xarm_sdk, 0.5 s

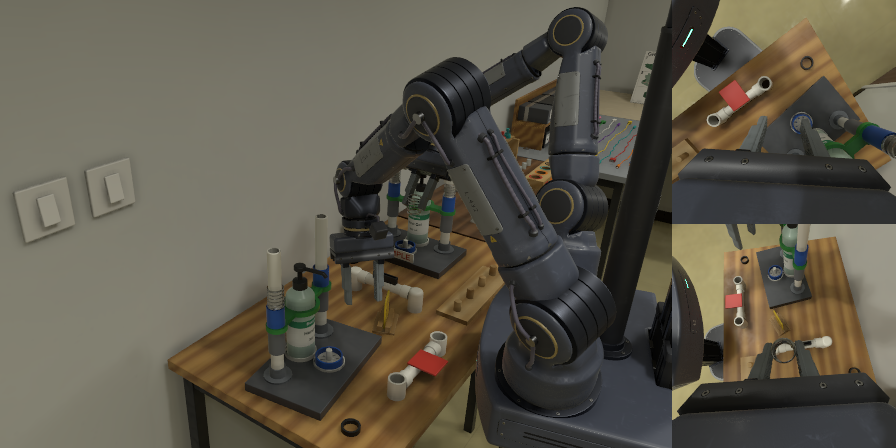R 387 -260 258, 17 54 -82, 96 -29 0, 31. L 399 59 191, -13 19 -97, 82 58 0, 47. Base. Camera 106 974 791, 32 -84 -43, -93 -36 1
right.set_servo_cartesian([387.4, -260.3, 257.6, 179.9, -34.7, 73.0])
right.set_gripper_position(242)
left.set_servo_cartesian([399.5, 58.6, 190.8, -180.0, -13.3, 125.2])
left.set_gripper_position(365)
base.move(0.0, 0.0, 0.0)

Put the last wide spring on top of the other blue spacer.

right.set_servo_cartesian([463.9, -139.9, 313.6, 180.3, -35.0, 82.5])
right.set_gripper_position(152)
left.set_servo_cartesian([328.4, 49.4, 101.1, -179.5, -12.4, 86.4])
base.move(0.0, 0.1, 0.0)
